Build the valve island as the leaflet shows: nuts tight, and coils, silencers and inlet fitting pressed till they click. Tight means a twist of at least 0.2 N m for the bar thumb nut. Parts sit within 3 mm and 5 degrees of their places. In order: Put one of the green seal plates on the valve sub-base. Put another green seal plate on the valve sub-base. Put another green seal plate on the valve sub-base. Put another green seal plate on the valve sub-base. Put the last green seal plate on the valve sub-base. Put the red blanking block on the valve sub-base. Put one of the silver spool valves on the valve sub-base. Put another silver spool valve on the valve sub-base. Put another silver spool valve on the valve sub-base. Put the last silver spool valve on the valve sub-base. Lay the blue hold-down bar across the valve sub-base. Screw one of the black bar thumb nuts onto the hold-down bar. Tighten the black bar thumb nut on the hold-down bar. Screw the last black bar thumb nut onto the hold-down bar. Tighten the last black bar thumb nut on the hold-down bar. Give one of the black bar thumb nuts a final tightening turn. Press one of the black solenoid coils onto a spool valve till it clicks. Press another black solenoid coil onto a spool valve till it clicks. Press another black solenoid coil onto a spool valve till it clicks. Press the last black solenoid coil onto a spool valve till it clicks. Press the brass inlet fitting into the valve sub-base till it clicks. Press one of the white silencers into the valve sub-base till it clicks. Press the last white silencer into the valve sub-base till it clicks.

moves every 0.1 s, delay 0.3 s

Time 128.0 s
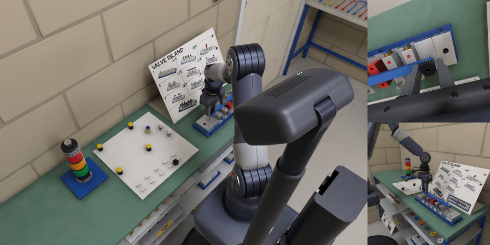C549 R533756480500600500444500417030e546637422

R500499499500444500500
R500499499500444499500
R500499500500443499500
R500499500499443500500
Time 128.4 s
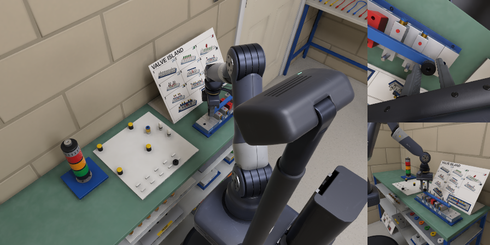C549 R533756480500600500525500403030e546637422

R501499500499443500500
R501500500500444500500
R500500499500444500500
R500499499500445499500
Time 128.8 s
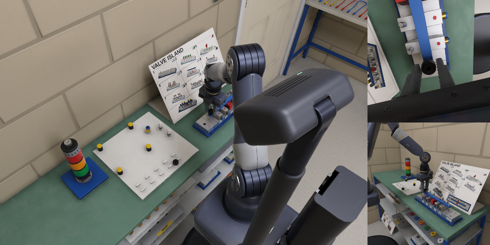C549 R533756480500600500584500447030e546637422

R500499499500444499500
R501499500499443500500
R501499500499444500500
R500499500500444500500
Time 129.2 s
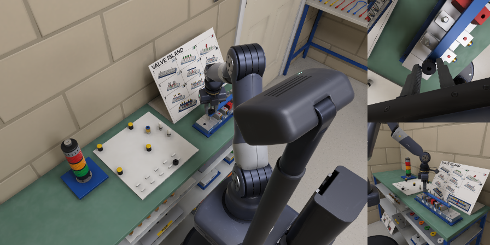C549 R533756480500600500596500527030e546637422

R500499499500444500500
R500499499500445500500
R500499500500444500500
R500499500500444499500
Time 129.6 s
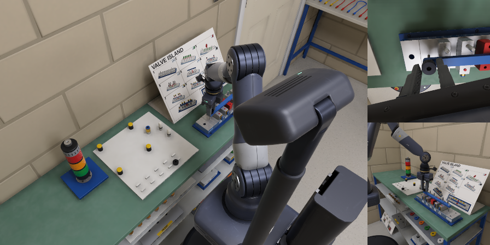C549 R533755480500600500533500594030e546637422

R501500499500443499500
R501500499500445500500
R501499500500444500500
R500499500500447500470
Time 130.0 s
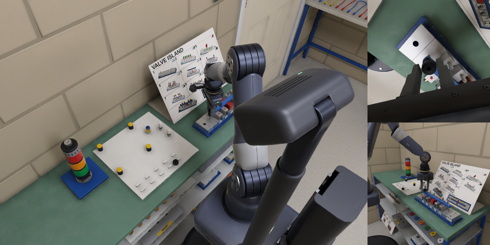C549 R533755480500600500461500592030e546637422

R500499500500466500500
hold
hold
R500499499500504500500
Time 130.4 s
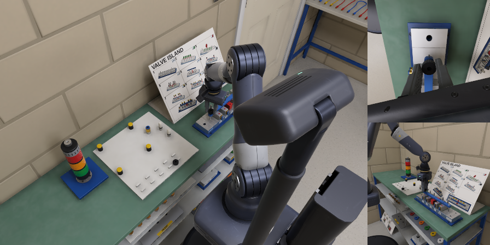C549 R533755480500600500408500539024e546637421

R500499499500523500500
R500499499500545500500
R500499499500554500500
R501499499500556500500
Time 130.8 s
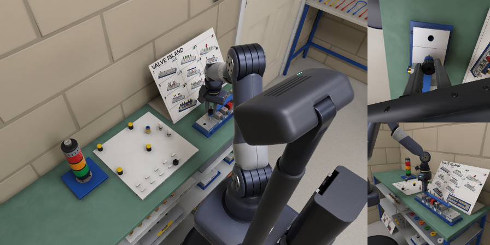C549 R533755480500600500409500541023e546637421

R501499499501556500500
R501499499501557500500
R501499499501557501500
R501499499501556501500
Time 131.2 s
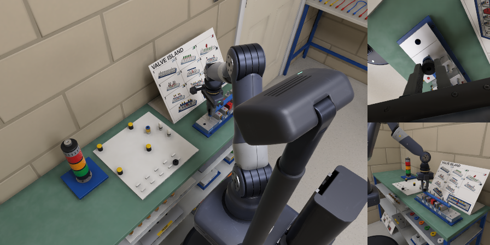C549 R533755480500600500475500597023e546637422

R501499499500557500500
R501499499500557500500
R501500498501557500500
R501500498500557500500
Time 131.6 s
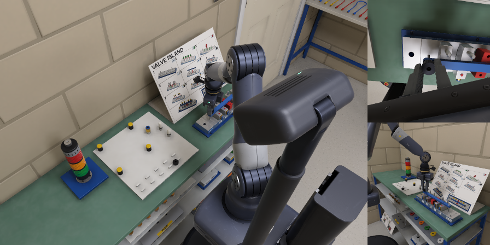C549 R533755480500600500547500588023e546637422

R500500498500556500500
R500500498500556500500
R500500498500557501500
R500500498501556501500
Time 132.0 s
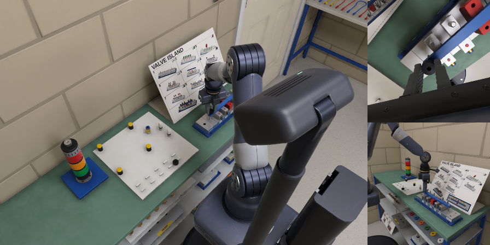C549 R533755481500600500597500523023e546637422

R500500498501556500500
R500500498500557501500
R500500498500556501500
R500500498500556501500
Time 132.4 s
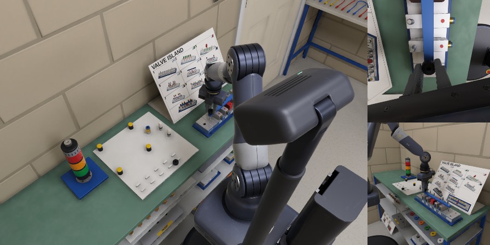C549 R533755480500600500582500442023e546637422

R500500499500555501500
R500500499501556500500
R500500499501557500500
R499500499501557501500
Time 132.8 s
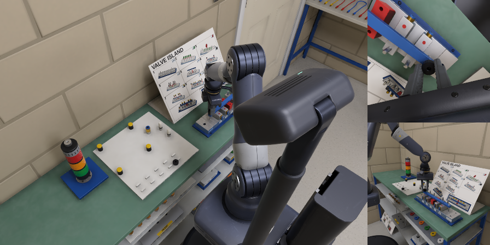C549 R533755480500600500502500400023e546637422

R500500499501556501500
R500500499501553500500
R500500499500532500500
R500500499500512500500
